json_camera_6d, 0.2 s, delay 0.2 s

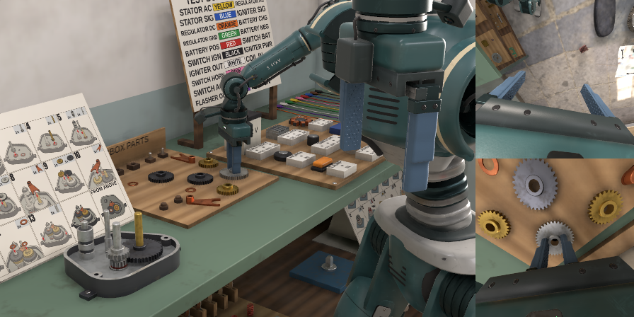R -10 20 1757, 0 94 33, -35 -31 88, 24. L 136 -2 662, 0 94 33, 33 31 -89, 110. Base. Camera 635, 0 -94 -33
{"right": {"position": [-0.010, 0.020, 1.757], "rotation": [-0.937, 0.111, -0.332, -0.350, -0.310, 0.884], "gripper": 0.024}, "left": {"position": [0.136, -0.002, 0.662], "rotation": [0.945, -0.107, 0.308, 0.326, 0.314, -0.892], "gripper": 0.110}, "base": [0.000, 0.000, 0.000]}

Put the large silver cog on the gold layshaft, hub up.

{"right": {"position": [-0.013, 0.005, 1.737], "rotation": [-0.937, 0.111, -0.332, -0.350, -0.310, 0.884], "gripper": 0.000}, "left": {"position": [0.136, -0.002, 0.662], "rotation": [0.945, -0.107, 0.308, 0.326, 0.314, -0.892], "gripper": 0.110}, "base": [0.000, 0.000, 0.000]}
